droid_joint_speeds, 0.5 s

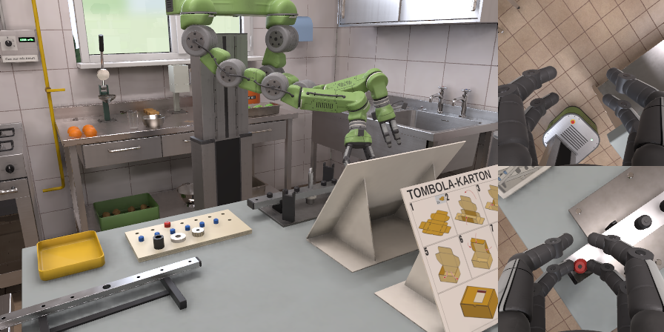R joints -44 46 16 23 119 100 -33, 600 131 90, 39 -32 -86, -64 -77 0, 16, tips 18 -16 147, 18 16 146, -18 13 145, -18 -16 146. L joints 24 -19 77 50 138 109 -104, 516 423 140, 24 24 -94, 71 -71 0, 57, tips 18 37 146, 18 -36 147, -18 -36 147, -18 37 147. Torso joints 848. Base. Camera 1503 -952 554, -79 54 -31, 57 82 -1

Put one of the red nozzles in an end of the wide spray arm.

[0.00, -0.05, 0.07, 0.02, -0.02, 0.05, -0.04, 0.87, 0.000, 0.000, 0.000, 0.000, 0.000, 0.000, 0.000, 0.026, 0.010, 0.000, -0.026, 0.011, 0.00, -0.01, 0.00, 0.00, 0.00, 0.00, 0.00, 0.54, 0.000, 0.000, 0.000, 0.000, 0.000, 0.000, 0.000, 0.000, 0.000, 0.000, 0.000, 0.000, 0.000, 0.000, 0.000, 0.000]
